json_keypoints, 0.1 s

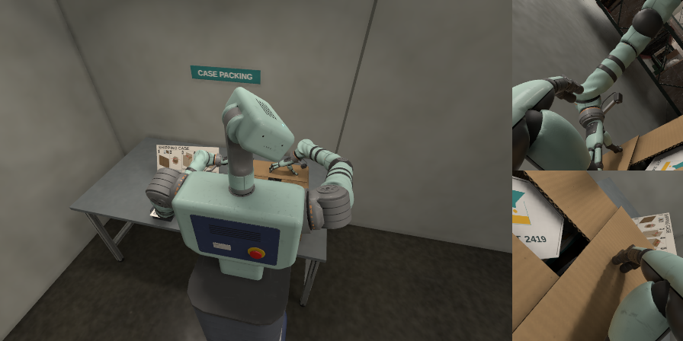R 544 -74 313, 0 0 -100, 0 100 0, 81, tips 10 -31 89, 18 110 89, 3 111 90. L 419 111 418, -1 -74 -68, -27 65 -71, 81, tips 13 31 89, 18 -110 90, 3 -111 91. Base. Camera -441 -128 1157, 75 16 -64, 20 -98 0
{"right": {"points": [543.7, -74.1, 432.9, 544.0, -124.0, 312.7, 543.7, -23.4, 313.0], "thumb": [10.4, -31.0, 88.6], "index": [17.6, 110.1, 89.5], "middle": [2.9, 111.4, 89.9]}, "left": {"points": [419.8, 198.9, 499.1, 405.0, 143.4, 382.4, 432.5, 77.7, 453.4], "thumb": [12.7, 31.5, 89.4], "index": [17.9, -110.2, 89.7], "middle": [3.3, -110.9, 90.6]}, "base": [0.0, 0.0, 0.000]}

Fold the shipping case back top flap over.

{"right": {"points": [543.5, -73.2, 431.6, 543.7, -123.0, 311.4, 543.3, -22.4, 311.8], "thumb": [9.8, -32.7, 87.4], "index": [17.9, 110.3, 89.3], "middle": [3.9, 110.1, 91.3]}, "left": {"points": [403.0, 233.0, 486.8, 385.1, 161.6, 379.5, 421.2, 107.8, 456.4], "thumb": [12.8, 31.2, 89.9], "middle": [3.3, -110.4, 91.4]}}
